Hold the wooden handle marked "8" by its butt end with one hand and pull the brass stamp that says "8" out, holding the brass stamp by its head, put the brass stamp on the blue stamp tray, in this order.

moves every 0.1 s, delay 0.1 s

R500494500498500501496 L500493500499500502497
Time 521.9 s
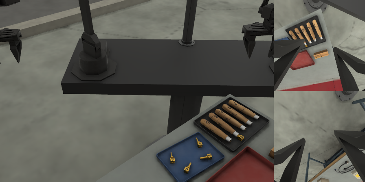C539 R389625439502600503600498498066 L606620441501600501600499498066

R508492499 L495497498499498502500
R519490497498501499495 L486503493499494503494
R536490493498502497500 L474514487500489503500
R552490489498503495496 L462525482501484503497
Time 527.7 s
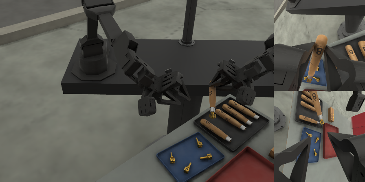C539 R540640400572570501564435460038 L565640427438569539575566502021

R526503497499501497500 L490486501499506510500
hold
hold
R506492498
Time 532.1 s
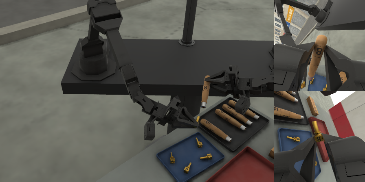C539 R551658395588539473524414455013 L562639430410524537533592520021

R496464484508515508500 L510489494495491481500
R495466485508515508500 L508489493495491481500
R495468485508515508500 L506488492494491482500
R495476486509514509500 L505487491494490482500
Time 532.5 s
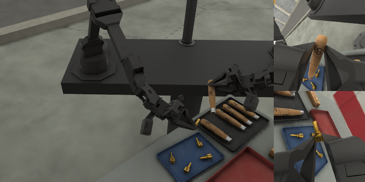C539 R548658392577554467525427437013 L566643428416546529553581524021

R494484487509514510500 L505488490493490482500
R494487488510514510500 L504496491495491481500
R493490487511514511500 L503504492496492480500
R494493488512514511500 L503506494497492480500
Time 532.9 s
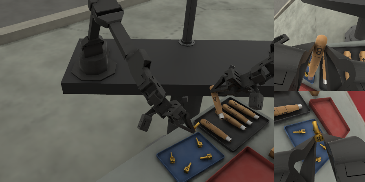C539 R546658389564568465520441422013 L568648426427565520568566531021

R493499489513514512500 L504510495498492478500
R493503490514515512500 L504513495498491478500
R494503491514515512500 L504513495498492477500
R494503492514515512500 L503511495498492478500
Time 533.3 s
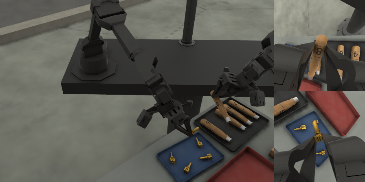C539 R543660386549581469512458410013 L570653425444581514579548538021

R495503493514515512500 L503511496498492478500
R496504494514515511500 L503510496498492478500
R497505495514515511500 L503510496497491478500
R498505496515515511500 L503510496498491478500
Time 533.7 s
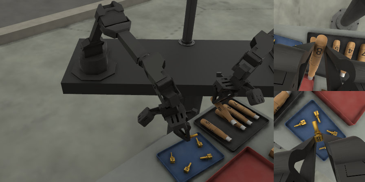C539 R541664385533592477500475403013 L572659424465593510584527547021

R498504497515515510500 L503510497498491479500
R499503499513514509500 L503509497498493480500
R500503500511512508500 L502508497498494483500
R501505499508509506500 L501511498499496488500
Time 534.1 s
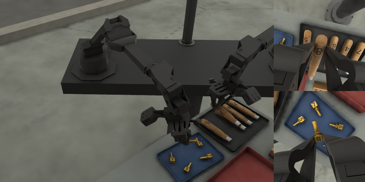C539 R539668384518598489486491401013 L574664423488599507583506555021

R501506499505506504500 L500514499499497493500
R501504498 L499511499
hold
hold
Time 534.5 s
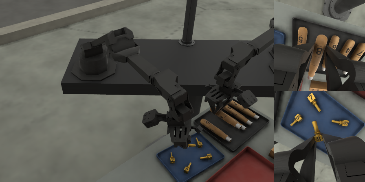C539 R539672384512599495479497402013 L575670423497600508582498557021

L498496499
R502493498 L498497499
R501502499499501499500 L499504499
R499511499500501499500 L499512499
R498518499501501499500 L500517499
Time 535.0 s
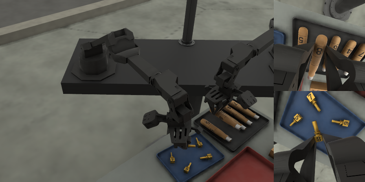C539 R539672384512599495479497402013 L574670423496600507582499557021

R498518499 L499518499499501500500
R498515498 L499514499
R499509498 L499509499
R499504498 L499504500
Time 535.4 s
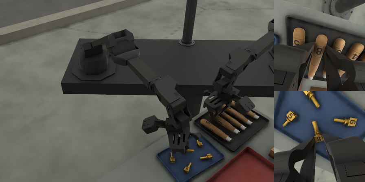C539 R538679385512599496479499402013 L575677423497600507582499557021

hold
hold
hold
R500490497498500499500 L497490498499500502500
R501484497497500499513 L496483497498500503510
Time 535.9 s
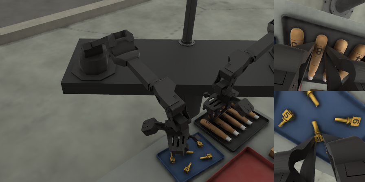C539 R538681385512599496478499402013 L575678423497600507582499557021

R502479496496500499500 L495478496497500504500
R502475495 L495473496
R502467495495500498500 L495466495496500505500
R503458494 L494458494
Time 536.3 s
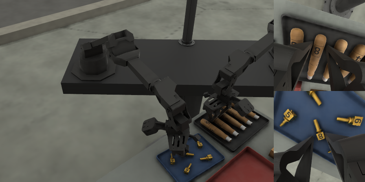C539 R538681385512599496479499402026 L575678423497600507582498557031

R504446494 L493445493
R504433496 L495434495
R499426504495501497500 L502425500
R494419512495501497500 L511420506496499504500
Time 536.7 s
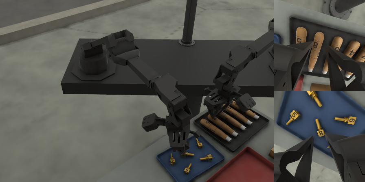C539 R538675385511599497479499402026 L575671423497600507582498557031

R489416519 L519420511
R485421524 L525426515
R485434524495499497500 L524440515
R487446519 L520453512
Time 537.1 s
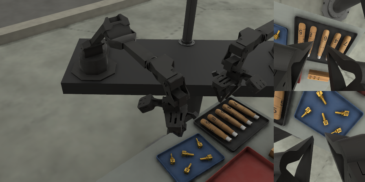C539 R534660391510599497478499402026 L580655426497600506582499557031

R492458512 L514465508
L508473504497500504500
R499471502
hold
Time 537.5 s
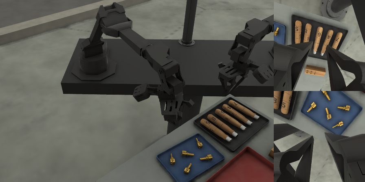C539 R531655395510599497479499402026 L584650429497600506582499557031

hold
hold
hold
hold
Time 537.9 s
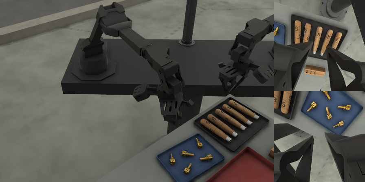C539 R531655395510599497479499402026 L584650429497600506582499557031

hold
hold
hold
hold
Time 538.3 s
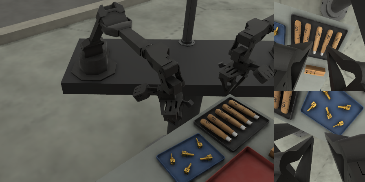C539 R531655395510599497479499402026 L584650429497600506582499557031

hold
hold
hold
hold
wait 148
done
